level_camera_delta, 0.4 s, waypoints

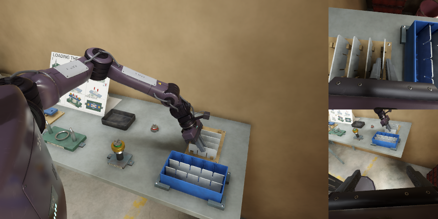R 111 418 48, -4 57 82, 100 0 5, 110. L 166 676 665, 50 84 -20, -37 0 -93, 11. Base. Camera 735, 0 58 81, 100 0 0

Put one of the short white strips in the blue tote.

R500500500500500500500 L500494501500500500489 B500500500
